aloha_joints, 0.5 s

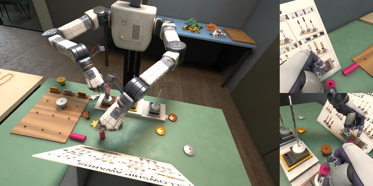R joints 70 38 -68 98 -100 57 -147, 566 -32 913, -23 38 -90, 86 51 -1, 11, tips 16 28 124, 16 64 126, 6 45 63, -10 43 56, -22 42 51. L joints 89 13 -99 44 112 -40 17, 765 6 906, -11 -44 -89, -97 26 -1, 26, tips 15 -18 124, 15 -75 126, 6 -43 75, -10 -40 66, -22 -39 59. Torso joints 615. Base. Camera 1067 156 1417, -72 -2 -69, -14 98 12
[1.555, 0.219, -1.720, 0.766, 1.951, -0.704, 0.299, 0.27, 0.015, -0.018, 0.124, 0.015, -0.075, 0.126, 0.006, -0.043, 0.075, -0.010, -0.040, 0.066, -0.022, -0.039, 0.059, 1.219, 0.663, -1.188, 1.713, -1.743, 1.000, -2.560, 0.12, 0.016, 0.028, 0.124, 0.016, 0.064, 0.126, 0.006, 0.045, 0.063, -0.010, 0.043, 0.056, -0.022, 0.042, 0.051, 0.615, 0.000, 0.000, 0.000]

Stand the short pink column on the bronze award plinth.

[1.555, 0.219, -1.720, 0.767, 1.951, -0.704, 0.299, 0.27, 0.015, -0.018, 0.124, 0.015, -0.075, 0.126, 0.006, -0.043, 0.075, -0.010, -0.040, 0.066, -0.022, -0.039, 0.059, 1.189, 0.664, -1.200, 1.707, -1.765, 0.971, -2.570, 0.00, 0.017, 0.040, 0.121, 0.016, 0.053, 0.122, 0.006, 0.045, 0.063, -0.010, 0.043, 0.056, -0.022, 0.042, 0.050, 0.615, 0.000, 0.000, 0.000]
